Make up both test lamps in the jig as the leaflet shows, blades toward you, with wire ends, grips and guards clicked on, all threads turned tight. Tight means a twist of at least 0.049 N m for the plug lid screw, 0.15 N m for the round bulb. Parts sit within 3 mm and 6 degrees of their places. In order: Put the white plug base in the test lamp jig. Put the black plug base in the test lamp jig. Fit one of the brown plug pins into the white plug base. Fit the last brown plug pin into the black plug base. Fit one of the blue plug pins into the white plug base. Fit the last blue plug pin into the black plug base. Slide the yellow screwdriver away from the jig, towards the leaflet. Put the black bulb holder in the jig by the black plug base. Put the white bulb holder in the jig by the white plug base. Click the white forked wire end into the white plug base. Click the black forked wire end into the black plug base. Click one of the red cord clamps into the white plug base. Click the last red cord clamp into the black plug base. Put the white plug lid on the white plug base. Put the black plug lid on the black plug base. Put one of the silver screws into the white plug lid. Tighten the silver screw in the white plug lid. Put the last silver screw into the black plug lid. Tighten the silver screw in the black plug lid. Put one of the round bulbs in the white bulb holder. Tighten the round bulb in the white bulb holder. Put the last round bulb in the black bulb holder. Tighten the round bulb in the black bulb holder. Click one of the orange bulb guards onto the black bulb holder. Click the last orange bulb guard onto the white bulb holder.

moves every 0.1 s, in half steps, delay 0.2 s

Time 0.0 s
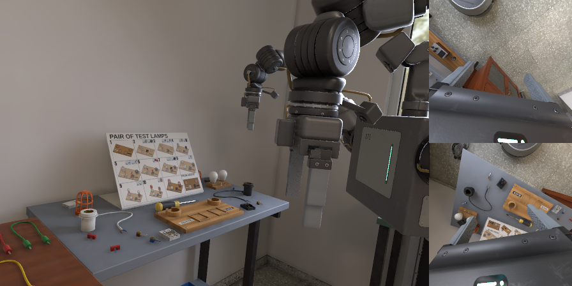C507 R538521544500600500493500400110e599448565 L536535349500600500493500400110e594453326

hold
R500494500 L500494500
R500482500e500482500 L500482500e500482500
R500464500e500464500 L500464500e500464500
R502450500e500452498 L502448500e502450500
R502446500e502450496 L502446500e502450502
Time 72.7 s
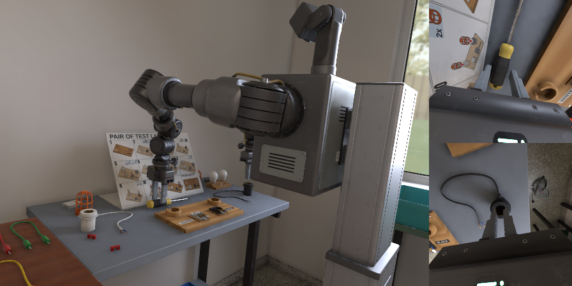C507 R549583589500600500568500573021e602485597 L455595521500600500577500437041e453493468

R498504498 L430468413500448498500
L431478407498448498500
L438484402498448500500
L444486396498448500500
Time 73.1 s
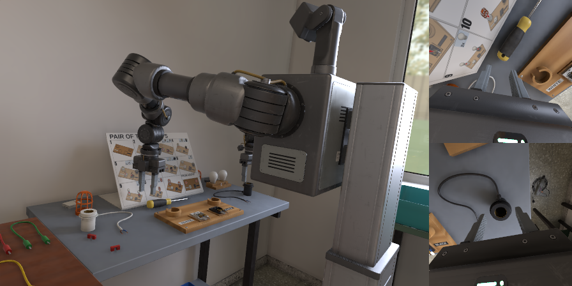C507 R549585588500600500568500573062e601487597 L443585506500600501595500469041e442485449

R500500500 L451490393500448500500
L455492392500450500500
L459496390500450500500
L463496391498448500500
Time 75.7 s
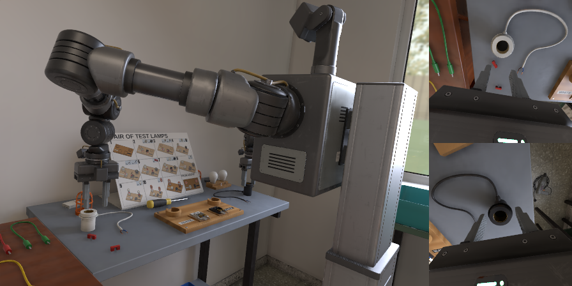C507 R549591588500600500571500570062e600489597 L422582453500600500577500563041e432486399

R500500498500500500460
R500500500500500500490
R500500500500500500490
R500484500500500500490
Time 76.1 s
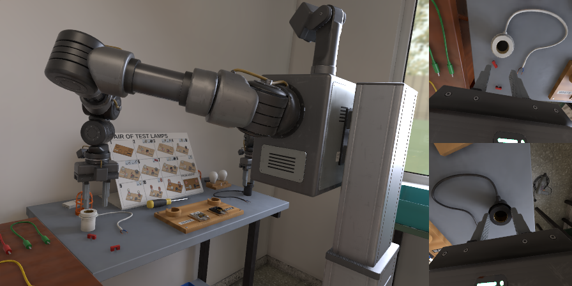C507 R549591588500600500571500570045e600489597 L422582453500600500577500563041e432486399

R500458500
R500424500
R500398498
R500384498
R500380498
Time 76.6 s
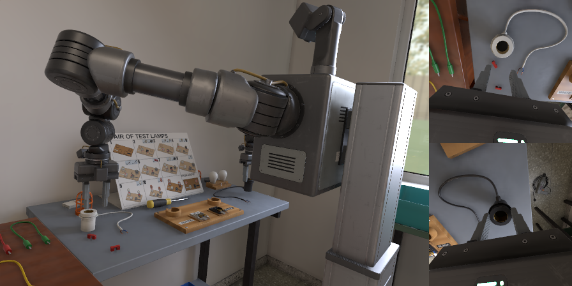C507 R549583588500600500571500570045e602485597 L422582453500600500577500563041e432486399

R500380500e517428480
R500380500e514416471
R500378500e512410465
R500378498e511408459
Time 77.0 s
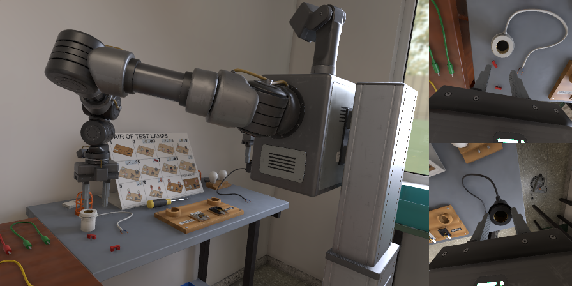C507 R549560588500600500571500570045e607471594 L422582453500600500577500563041e432486399

R500382498e510412455
R500382500e506412448
R495384493500498500500e501416444
R486388480e491422442
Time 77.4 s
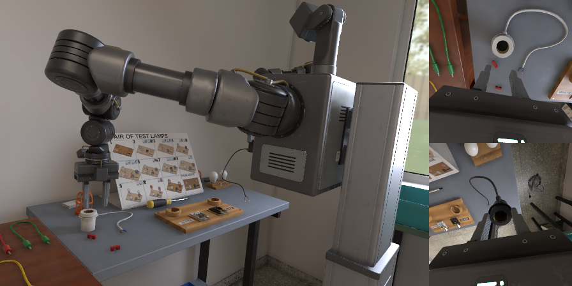C507 R549532588500600500571500570045e610449583 L422582453500600500577500563041e432486399

R471410454e477428441
R455444428500498498500e462446449
R443476408e448466461
R436494399e443482473
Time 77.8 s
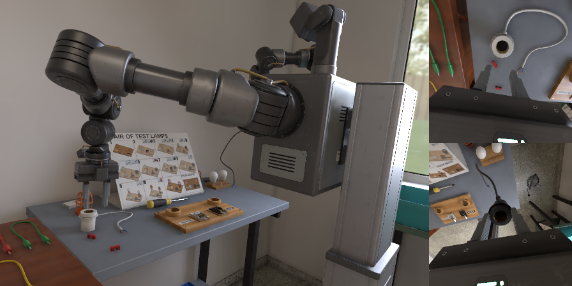C507 R547514584499600500571500571045e609437575 L422581453500600500577500563041e432486399

R436500399e441488474
R438500400498498502500e437490474
R441500404e437492472
R446500415
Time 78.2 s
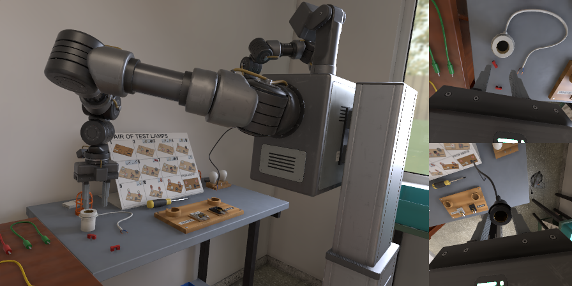C507 R534511565501600501570499571045e597432567 L422582453500600500577500563041e432486399

R455500428500498500500
R463500443
R473500456
R480500467500498502500
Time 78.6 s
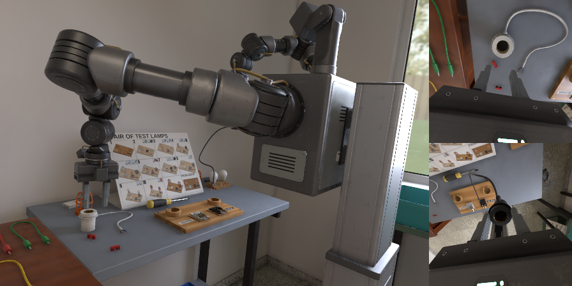C507 R524511547501600501569499572045e585430561 L422582453500600500577500563041e432486399

R485500476
R488500480
R490500485
R492500487
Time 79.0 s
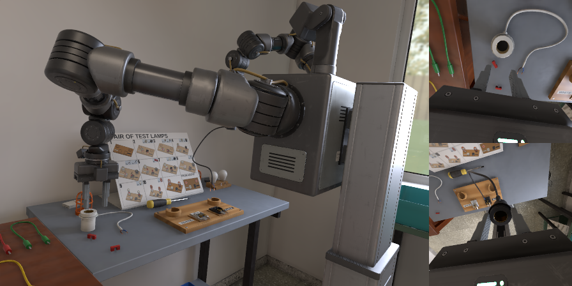C507 R519511540500600501568499573045e580430558 L422582453500600500577500563041e432486399

R495500491
hold
hold
hold
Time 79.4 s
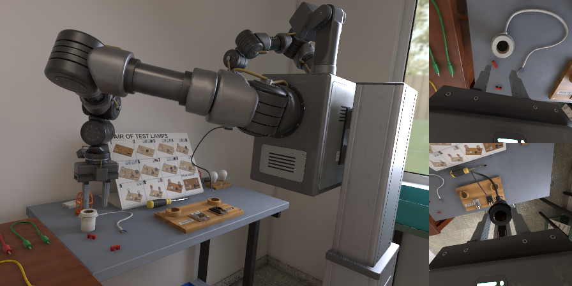C507 R517511537500600501568499573045e578430557 L422582453500600500577500563041e432486399

hold
hold
hold
hold
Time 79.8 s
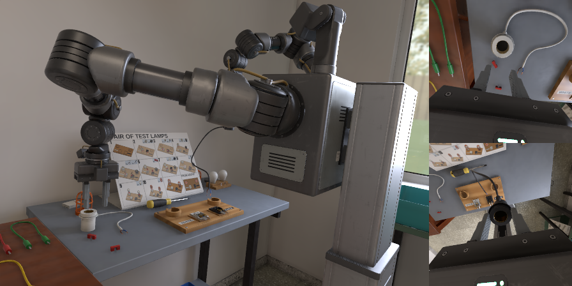C507 R517511537500600501568500573045e578430557 L422582453500600500577500563041e432486399

hold
R500506500
R500514500
R500520500
